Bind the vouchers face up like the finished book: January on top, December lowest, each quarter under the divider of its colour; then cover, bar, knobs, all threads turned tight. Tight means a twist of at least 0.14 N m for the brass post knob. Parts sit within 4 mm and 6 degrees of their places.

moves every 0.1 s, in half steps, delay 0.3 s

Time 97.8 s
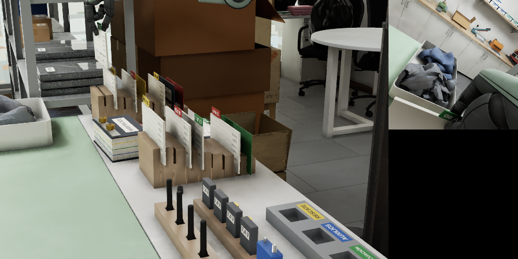C518 R423565707493600499401493488000t519549648i523566650m508554576r486552567e536537721

R545526453484494532500
R548532455482496532500
R549536460482496532500
R551538464482496533500
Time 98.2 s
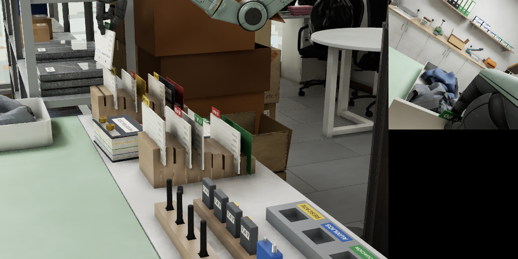C518 R432564694475596489405473485000t519549648i523566650m508554576r486552567e548555716

R552542468482498533500
R558546471482500533500
R564550472482500533500t507535482
R569552477484502534500
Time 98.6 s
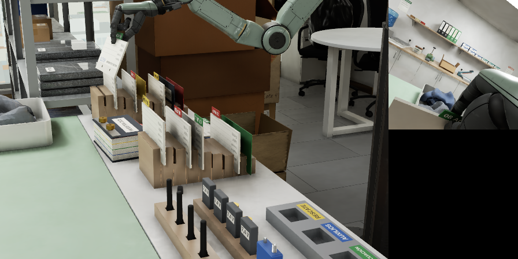C518 R442571685453585477415449488000t519549648i523566650m508554576r486552567e567574716

R572552484484504532500
R577554487484506532500
R583558492485506530500
R586558494487506530500
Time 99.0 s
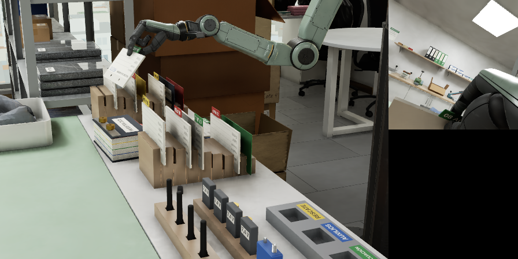C518 R455581680433567468430429496000t519549648i523566650m508554576r486552567e592588717

R587558501489506529500
R589558501489506527500
R591558503491504527500
R592560506491504527500
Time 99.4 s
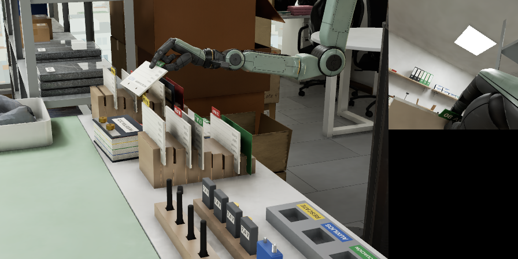C518 R473592678418546465448415507000t520549648i523566650m508554576r486552567e615594720

R588556505494502525500
R580552507494502523500
R570544508495500519500
R558538506495500515500
